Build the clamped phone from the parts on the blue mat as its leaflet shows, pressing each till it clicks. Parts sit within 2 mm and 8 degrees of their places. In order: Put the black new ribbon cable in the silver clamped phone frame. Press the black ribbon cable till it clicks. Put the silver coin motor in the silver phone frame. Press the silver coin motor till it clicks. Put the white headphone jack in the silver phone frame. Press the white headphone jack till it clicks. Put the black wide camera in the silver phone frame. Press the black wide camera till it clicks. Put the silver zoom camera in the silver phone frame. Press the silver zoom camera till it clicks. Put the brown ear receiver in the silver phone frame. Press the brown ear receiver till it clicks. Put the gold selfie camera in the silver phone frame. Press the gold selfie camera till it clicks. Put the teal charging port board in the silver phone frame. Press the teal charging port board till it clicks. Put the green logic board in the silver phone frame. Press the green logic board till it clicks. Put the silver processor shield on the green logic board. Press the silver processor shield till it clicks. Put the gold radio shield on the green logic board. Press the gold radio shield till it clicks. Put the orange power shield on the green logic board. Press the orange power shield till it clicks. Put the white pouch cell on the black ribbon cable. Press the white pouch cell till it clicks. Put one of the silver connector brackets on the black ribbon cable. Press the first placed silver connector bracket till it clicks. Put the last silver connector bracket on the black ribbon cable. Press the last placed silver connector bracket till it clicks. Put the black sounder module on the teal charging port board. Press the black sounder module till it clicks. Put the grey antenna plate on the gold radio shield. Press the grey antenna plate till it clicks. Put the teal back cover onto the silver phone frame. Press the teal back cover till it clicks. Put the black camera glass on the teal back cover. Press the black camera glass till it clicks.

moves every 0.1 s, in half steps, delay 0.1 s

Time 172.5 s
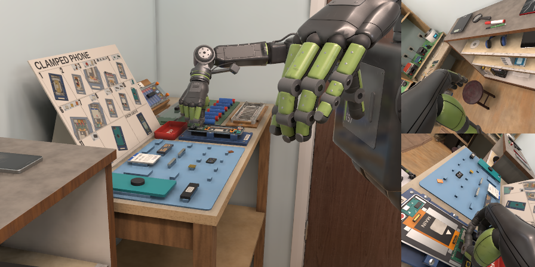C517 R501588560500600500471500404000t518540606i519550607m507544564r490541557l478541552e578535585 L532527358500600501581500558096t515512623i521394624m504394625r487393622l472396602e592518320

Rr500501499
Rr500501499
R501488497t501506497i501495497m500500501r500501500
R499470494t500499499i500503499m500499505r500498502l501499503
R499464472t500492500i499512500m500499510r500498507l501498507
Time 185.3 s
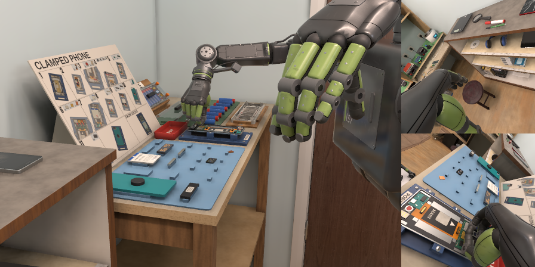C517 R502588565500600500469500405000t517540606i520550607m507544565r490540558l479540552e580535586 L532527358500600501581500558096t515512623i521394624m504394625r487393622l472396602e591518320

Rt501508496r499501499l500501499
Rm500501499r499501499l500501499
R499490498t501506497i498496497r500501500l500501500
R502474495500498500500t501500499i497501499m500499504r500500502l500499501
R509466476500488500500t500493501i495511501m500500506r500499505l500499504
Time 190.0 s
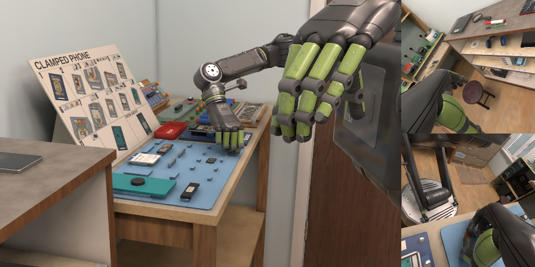C517 R522596525500600500545500411001t518534606i519557608m506544571r490540563l479539557e568534583 L532527358500600501581500558096t515512623i521394624m504394625r487393622l472396602e592518320

Rm500500497r500500497
Rm500500497r500500497l500500498
R500488500
R500470500m500501497r500501498l500501498
R497450508500504500500
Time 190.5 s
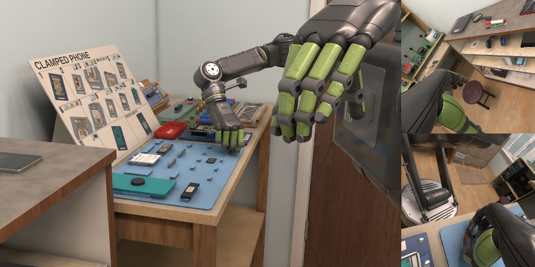C517 R522595525500600500545500411001t517534606i519557608m506544566r490540559l479539554e568534583 L532527358500600501581500558096t515512623i521394624m504394625r487393622l472396602e592518320

R490432522500512500500
R478438551500526500500r499501499l500501499
R464462585500544500500
R455484608500556500500
R453494614502564499500
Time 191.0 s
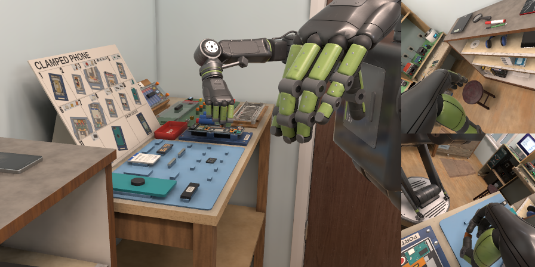C517 R516581539500600500521500402002t517534606i519557608m506545564r490541558l479541552e575533585 L533527358500600501581500558096t515512623i521394624m504394625r487393622l472396602e592518320

R455500608502562499500
R459502598500552500500
R465510580500540500500
R472522562503528501500
R482530538503516501500
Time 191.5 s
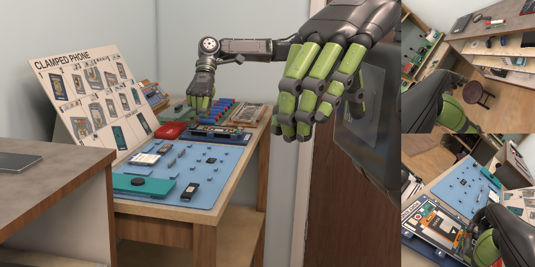C517 R505583565500600499474499404002t517534606i519557608m506545564r490541558l479541552e581535586 L533527358500600501581500558096t515512623i521394624m504394625r487393622l472396602e592518320

R492530517
R499520503502502499500
R499508498
hold
hold
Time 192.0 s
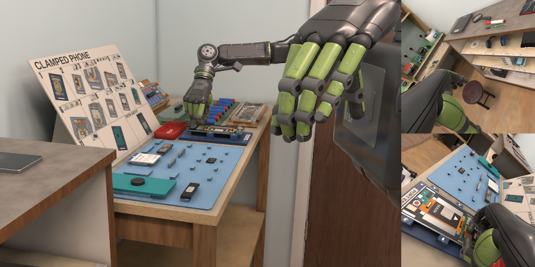C517 R504588569501600500469500405002t517534606i519557608m506545564r490541558l479541552e581535586 L532527358500600501581500558096t515512623i521394624m504394625r487393622l472396602e592518320

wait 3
R499498498
hold
hold
R501502497500502500500
R503506497
R502506499
R500504500
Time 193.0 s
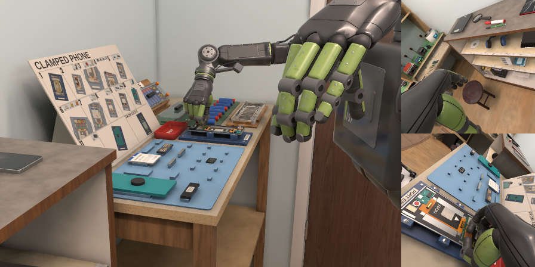C517 R504589568500600500468500405002t517534606i519557608m506545564r490541558l479541552e581535586 L532527358500600501581500558096t515512623i521394624m504394625r487393622l472396602e592518320

R499502498
hold
hold
Rt501503498i500497499r500501500
Rt500501500i500499500
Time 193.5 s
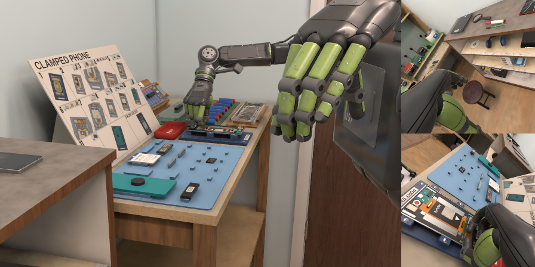C517 R504590569500600500468500405002t517534606i519557608m506545564r490541558l479541552e581535586 L532527358500600501581500558096t515512623i521394624m504394625r487393622l472396602e592518320

Rt500499500i500501500r500499500
Rt500498500i500502500r500499500
hold
R500500500t500499500i500502500
Rt500501500
R500498500t500501500
R499494498
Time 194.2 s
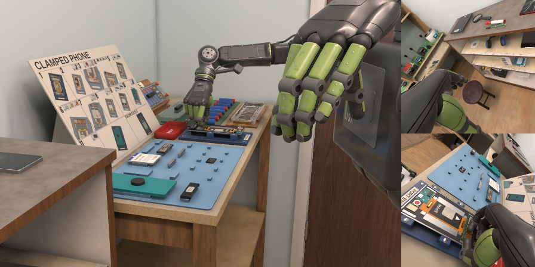C517 R504590569500600500468500405004t517533606i519559608m506545564r490541558l479541552e581535586 L533527358500600501581500558096t515512623i521394624m504394625r487393622l472396602e592518320

R496494500
R494494501i499501500m500499504r500500503l500500502
Rm500499507r500500504l500499503
Rm500499507
Rm500500505l501498503
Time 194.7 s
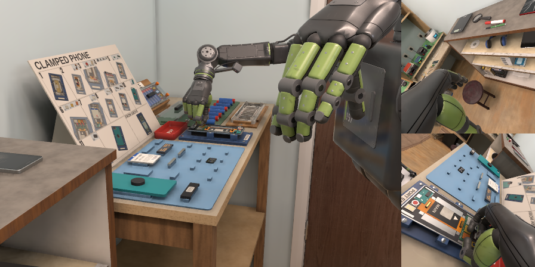C517 R504589569501600500468500405004t517533606i518560608m506543568r490541560l478541554e580535586 L532527358500600501581500558096t515512623i521394624m504394625r487393622l472396602e592518320

Rr500500502l501498503
Rt500505500i500495500m500500503r500499505l500500504
hold
R500498500i501495500
Ri501495499
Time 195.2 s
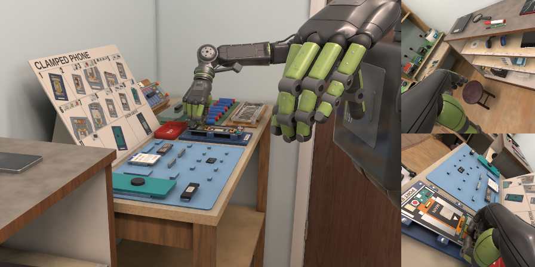C517 R504589569500600500468500405000t517537606i518557608m506543574r490540566l478539559e580535586 L532527358500600501581500558096t515512623i521394624m504394625r487393622l472396602e592518320

Ri501495499m500501500
Rt500501500i500496500
Rt500503500
Rt500504500
R500500500t500502500
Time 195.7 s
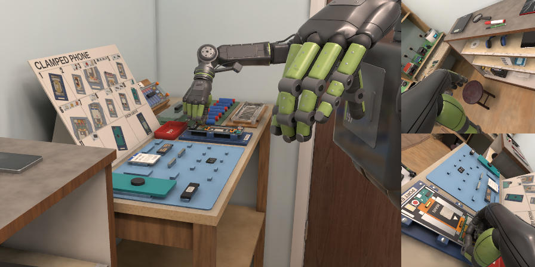C517 R504589569500600500468500405000t517539607i519552608m506544574r490540566l478539559e580535586 L532527358500600501581500558096t515512623i521394624m504394625r487393622l472396602e592518320

R500502500t501502499i501496498m500500499r500500499l501500499
R500504500t501502498m500500497r500500497l501500498
R499508498m500500497l501500497
R499512498t500503498i500496498m500500497r500500497
R500516500500500500500t501506497i501494497m500500497r500500497l500500498
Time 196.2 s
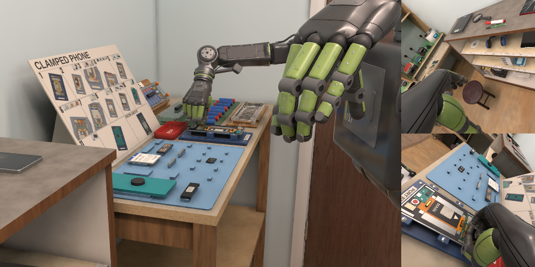C517 R503590569500600500468500405000t518540606i520551607m506544571r490540564l479540557e580535586 L533527358500600501581500558096t515512623i521394624m504394625r487393622l472396602e592518320

R500518500t501508496i501493496m500500497r500500497l500500498
R501518502m500500497r500500497l500500498
Rm500500497r500500497l501501498
R503510501m500500497l501501498
R503500501i498495498m500500497r500501498l500501498
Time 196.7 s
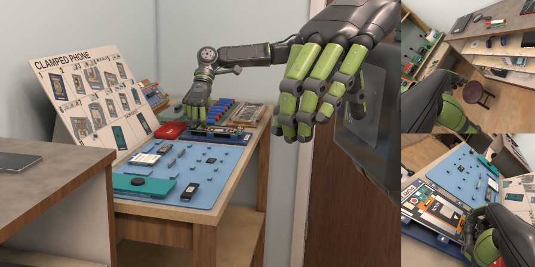C517 R503590569499600500468500405000t518540605i523549606m506544566r490540559l479540554e580535586 L533527358500600501581500558096t515512623i521394624m504394625r487393622l472396602e592518320

R503492501r500501498
R503484501m500501498l500501498
R502484499r500501499
Rm500501499r500501499l500501499
hold
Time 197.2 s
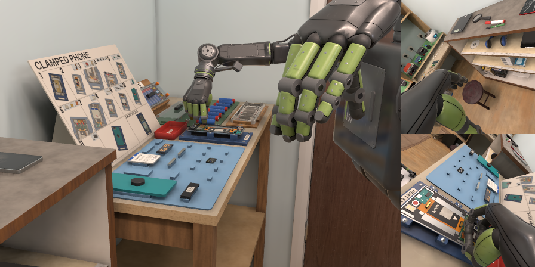C517 R504588569500600500468500405000t517541606i523549607m506545563r490541557l479542551e581535586 L533527358500600501581500558096t515512623i521394624m504394625r487393622l472396602e592518320

Rr499501499
R497496499
R495480493t500499501i497502500m500499502r500500501l500499501
R491464484t497484506i495517505m500500506r500499503l501499503
R474462455t496474506i494530506m500499510r500498508l501497506
R456474423500498500500t497477505i495528505m500499509r500499505l501498507
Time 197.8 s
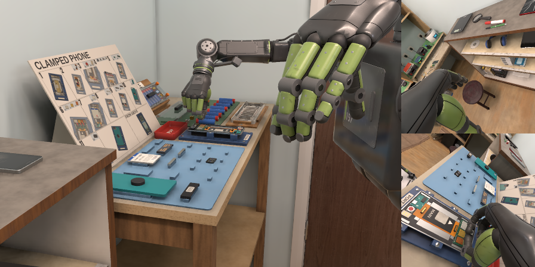C517 R502583567500600500468500405004t516532609i519559610m506544567r490541558l479541553e580535586 L533527358500600500581500558096t515512623i521394624m504394625r487393622l472396602e592518320

R444486400t500485501r500500503
R437496388500498500500r500500502
R433498385500496500500r500500502l500500501e419488474
R435498384r500500502l500500501e414482467
R436498386499496503500r500500502
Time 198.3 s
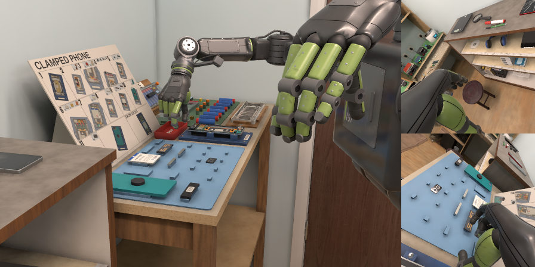C517 R486581538501600500471500404036t515512612i515582613m506543574r490540565l479539559e563533581 L532527358500600500581500558096t515512623i521394624m504394625r487393622l472396602e592518320

R436498386499496503500
R439500393500496500500
R447504405
R458516427e444498455
R471524447e462504466
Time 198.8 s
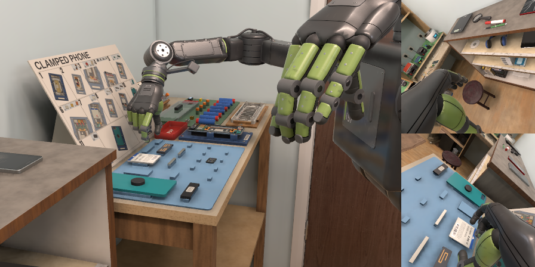C517 R470582509501600500473500404036t515512612i515582613m506543574r490540566l479539560e540530568 L532527358500600501581500558096t515512623i521394624m504394625r487393622l472396602e592518320

R484528472499500503500e479508481
R496528491
R501516502
R503504501
hold
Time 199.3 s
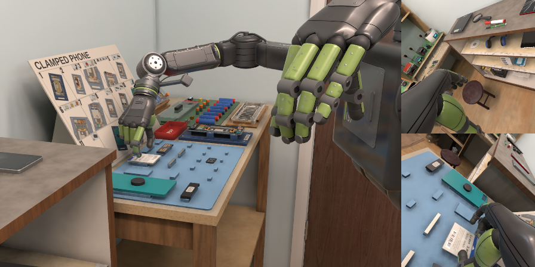C517 R466588504500600500473500404036t515512612i515582613m506543574r490540566l479539560e535532563 L532527358500600501581500558096t515512623i521394624m504394625r487393622l472396602e592518320

hold
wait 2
R503498503
R504498505
hold
hold
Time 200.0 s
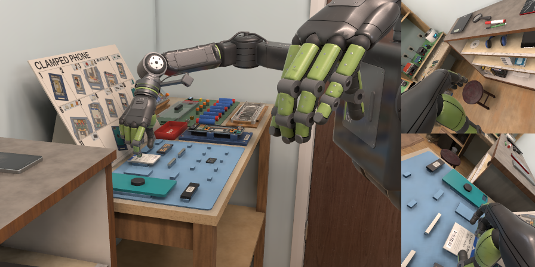C517 R467588504500600500473500404036t515512612i515582613m506543574r490540566l479539560e535532563 L532527358500600501581500558096t515512623i521394624m504394625r487393622l472396602e592518320

hold
R502508504500498500500
R502516506
R502518506
R502514506
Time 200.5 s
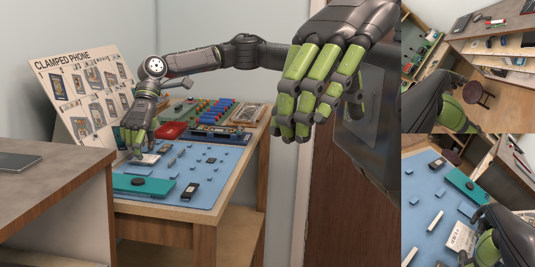C517 R467590505500600500474500403036t515512612i515582613m506543574r490540566l479539560e535533563 L532527358500600501581500558096t515512623i521394624m504394625r487393622l472396602e592518320

R502510504
R503506501
R502502499
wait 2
Rt501505495i501495494
hold
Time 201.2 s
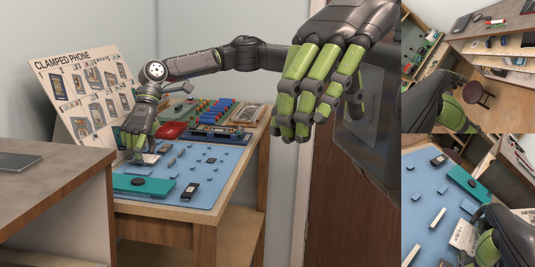C517 R467593505500600500474500403036t515512612i515582613m506543574r490540566l479539560e535534564 L532527358500600501581500558096t515512623i521394624m504394625r487393622l472396602e592518320

hold
Rt499500502i500498501
Rt499502502i500494501m500500498r500500498l500500498
Ri500495501m500500497r500500497
Rt500504499i500496499m500500497r500500497l501500497
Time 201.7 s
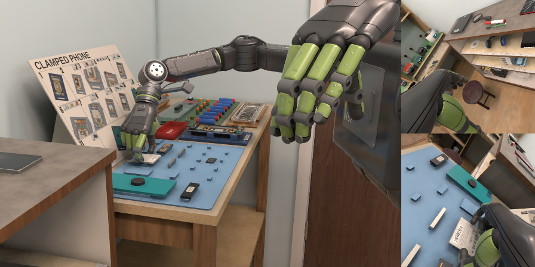C517 R467593505500600500474500403032t515514610i516579610m506543574r490540566l479539559e535534564 L532527358500600501581500558096t515512623i521394624m504394625r487393622l472396602e592518320

R501500502m500500497r500500497
Rm500500497r500500497l501501497
Rm500500497r500500497
hold
Rm500500497r500501498l500501498
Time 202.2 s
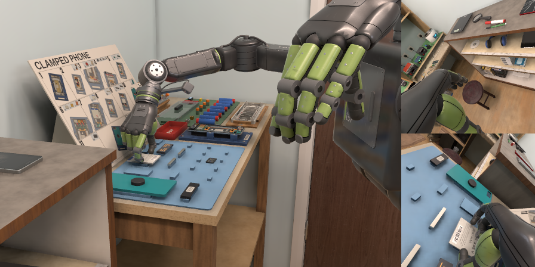C517 R467593506500600500474500403032t516514610i515579610m506543568r490540560l479540555e535534564 L532527358500600501581500558096t515512623i521394624m504394625r487393622l472396602e592518320

R500488500
R500470500
R510450509m500501499r500501499
R526438526
R545444548e547476539
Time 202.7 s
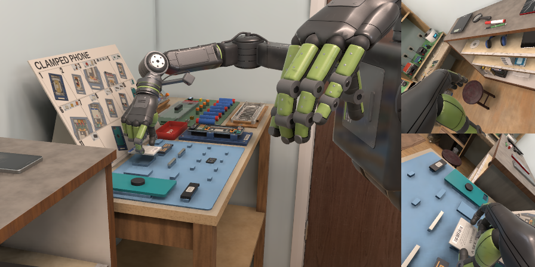C517 R468586507500600500474500403033t516514610i515579610m506544565r490541559l479541553e536533564 L532527358500600501581499558096t515512623i521394624m504394625r487393622l472396602e592518320

R566468572e570486553
R581488587
R585498592
R585500592
R584500590
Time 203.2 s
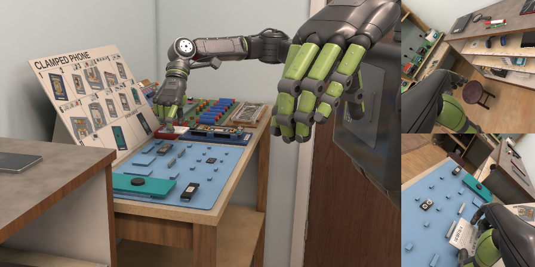C517 R487580528499600500474500403033t516514610i515579610m506544565r490541558l479541553e557531578 L532527358500600501581500558096t515512623i521394624m504394625r487393622l472396602e592518320

R583498588
R583498588
R577500584
R569502575
R556510561
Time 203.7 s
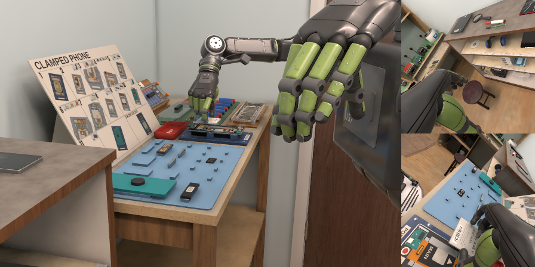C517 R510580552499600500474500403033t516514610i515579610m506544565r490541558l479541553e583535586 L533527358500600501581500558096t515512623i521394624m504394625r487393622l472396602e592518320

R541522545
R525528528
R510528513
R502520504
R500510500
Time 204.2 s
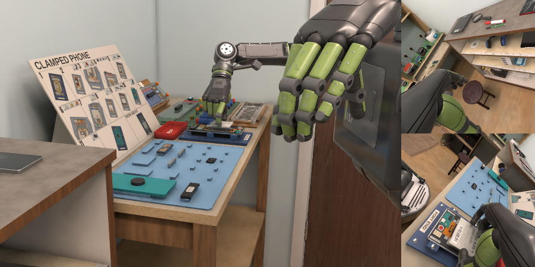C517 R518586561500600500474500403033t516514610i515579610m506544565r490541558l479541553e594536586 L533527358500600501581500558096t515512623i521394624m504394625r487393622l472396602e592518320

hold
hold
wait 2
R497498499
R494498496
hold
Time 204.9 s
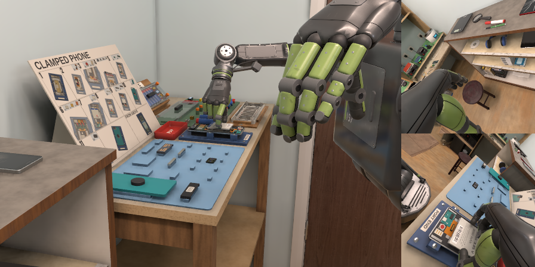C517 R518587561500600500474500403033t516514610i515579610m506544565r490541558l479541553e594536586 L533527358500600501581500558096t515512623i521394624m504394625r487393622l472396602e592518320

hold
hold
R499502498t499504499i501496499
R501506497
R501506497
R499504498
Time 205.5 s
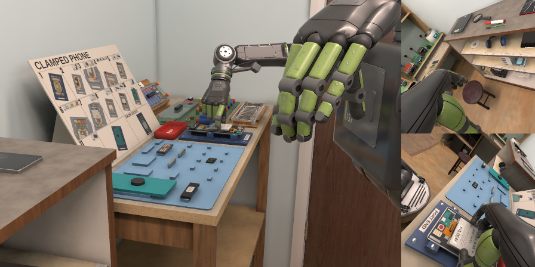C517 R518588560500600500474500403033t515514610i516579610m506544565r490541558l479541553e593536586 L533527358500600501581500558096t515512623i521394624m504394625r487393622l472396602e592518320

R497502499
hold
R500500500
hold
hold
hold
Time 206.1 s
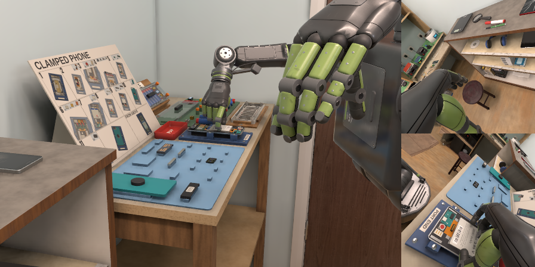C517 R518589560500600500474500403033t515514609i516579610m506544565r490541558l479541553e593536586 L533527358500600501581500558096t515512623i521394624m504394625r487393622l472396602e592518320

hold
hold
R500500500
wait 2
Rt500502500i500498500
Rt500499500i500499500
R500498500t500498502i500501502
R500496500
R497492499t500500502
R493492499
R491492499t501500500i499501501m500499503r500500502l500499502
R489494500t500499500m500500506r500499504
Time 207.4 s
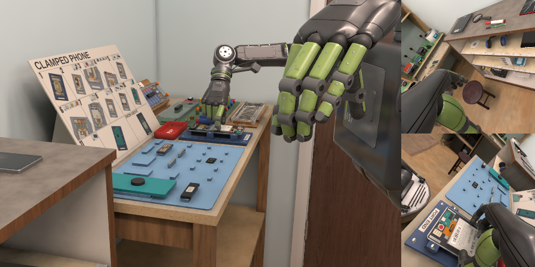C517 R517588560500600500474500403035t515513612i516581612m506544565r490541558l479541553e593536586 L533527358500600501581500558096t515512623i521394624m504394625r487393622l472396602e592518320

R491496499t500499500m500500506r500499504
Rm500500505r500499505l500500502
Rm500500503l500500502
Rm500500502
Rr499500501l500500502
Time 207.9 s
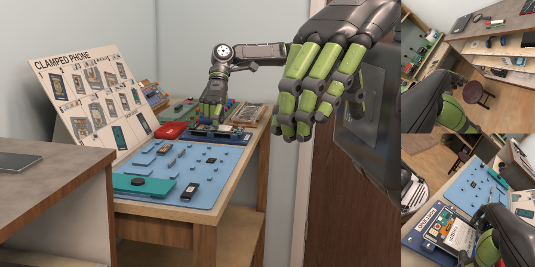C517 R516587560500600500474500403036t515512612i515582613m506544574r491540565l478540557e592536586 L533527358500600501581500558096t515512623i521394624m504394625r487393622l472396602e592518320

R500500500t501505495i501495495m500500501l500499503
R500504500r500500501
R500506500i501496496
Rt501502499i500501500
R499502498t500503499i500497499m500500499r500500499l501500499
R499506498t500502500i500498500m500499500r499500500l501500500
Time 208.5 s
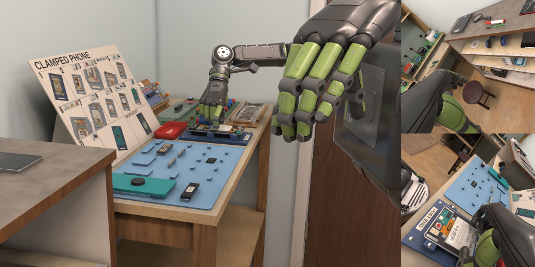C517 R516588560500600500474500403028t516517607i516577608m506544574r490540566l478539560e592536586 L533527358500600501581500558096t515512623i521394624m504394625r487393622l472396602e592518320

R499510498t500502499i500497499m500499500
R498510501t501505499i501495499m500500498r500501498l500500498
R500510500t501500500i500500501m500501500r501500500l500500501
R500514500i500501501l500500501
R500514500r500500501l500500501
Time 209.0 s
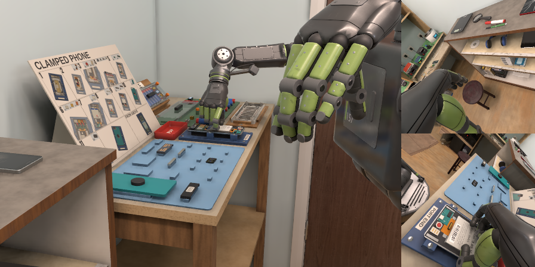C517 R516589560499600500474500403023t516520606i517572606m506544573r490540565l479539559e592536586 L533527358500600501581500558096t515512623i521394624m504394625r487393622l472396602e592518320

Ri499503502m500500501
Rt501498501i499504502
R501506502
R501498502
R500490500i499505503
R500486500t500499500
Rt499501500i500501500
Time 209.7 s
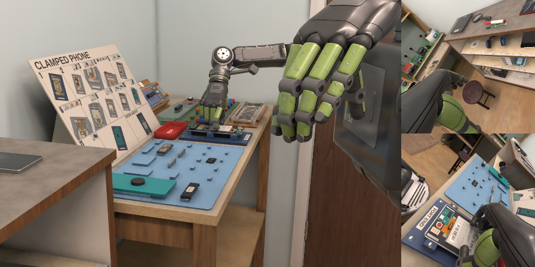C517 R516589560500600500474500403026t517519607i516576608m506544574r490540566l478539560e592536586 L533527358500600501581500558096t515512623i521394624m504394625r487393622l472396602e592518320

Rt499501500i500498499
hold
hold
R499504498i500499499
R499510498
R497516499
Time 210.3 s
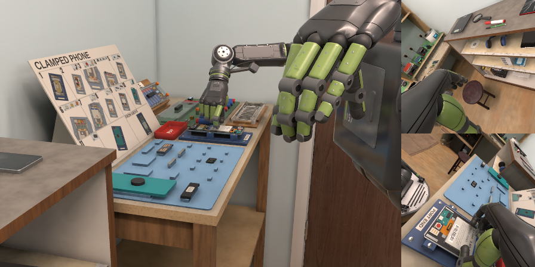C517 R516588560500600500474500403025t516519607i516575608m506544574r490540566l478539560e592536586 L533527358500600501581500558096t515512623i521394624m504394625r487393622l472396602e592518320

R497516499
R500520500t501500500i500500501
R500524500
R500526500
hold
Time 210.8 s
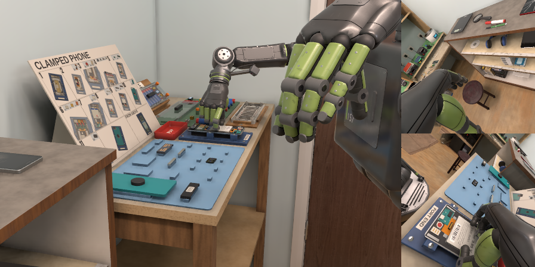C517 R516590560499600501474500403025t516519606i517574606m506544574r490540566l478539560e592536586 L533527357500600501581500558096t515512623i521394624m504394625r487393622l472396602e592518320

R500516500i500500502
R500506500t501500501
R500496500
R500486500i499501503
R500486500t499500500i499501502
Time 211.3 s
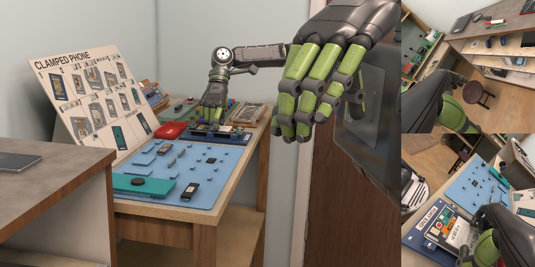C517 R516589560500600500474500403025t517519607i517574608m506544574r490540566l478539560e592536586 L532527358500600501581500558096t515512623i521394624m504394625r487393622l472396602e592518320

Ri500500499
hold
hold
R496482495t499497500i499504499
R492464486
R476464458i500503500
